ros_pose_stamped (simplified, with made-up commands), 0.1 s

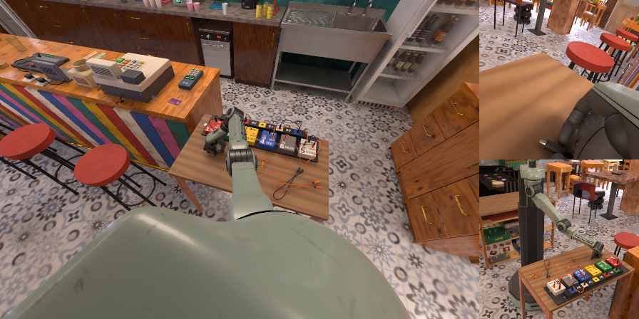R 438 494 0, -22 -18 -96, -61 79 0, 6, tips 22 38 129, 24 75 131, 8 52 89, -13 49 80. Base. Head 38 57. Camera 86 43 772, 44 34 -84, 61 -79 0
pose: {position: {x: 0.4377, y: 0.4936, z: 0.0002}, orientation: {x: 0.319, y: -0.937, z: 0.049, w: 0.136}}
gripper: {position: 0.0064}
thumb: {thumb_x: 0.0224, thumb_y: 0.0381, thumb_z: 0.1285}
index: {index_x: 0.0236, index_y: 0.0749, index_z: 0.1306}
middle: {middle_x: 0.0078, middle_y: 0.0523, middle_z: 0.0894}
ring: {ring_x: -0.0133, ring_y: 0.0485, ring_z: 0.0796}
base: {forward: 0.0000, left: 0.0000, turn_left: 0.000}
head: {pan: 0.655, tilt: 0.988}

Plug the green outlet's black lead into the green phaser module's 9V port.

pose: {position: {x: 0.4399, y: 0.4942, z: 0.0010}, orientation: {x: 0.319, y: -0.937, z: 0.048, w: 0.136}}
gripper: {position: 0.0066}
thumb: {thumb_x: 0.0224, thumb_y: 0.0379, thumb_z: 0.1286}
index: {index_x: 0.0234, index_y: 0.0751, index_z: 0.1306}
middle: {middle_x: 0.0084, middle_y: 0.0524, middle_z: 0.0889}
ring: {ring_x: -0.0133, ring_y: 0.0485, ring_z: 0.0790}
head: {pan: 0.653, tilt: 0.988}
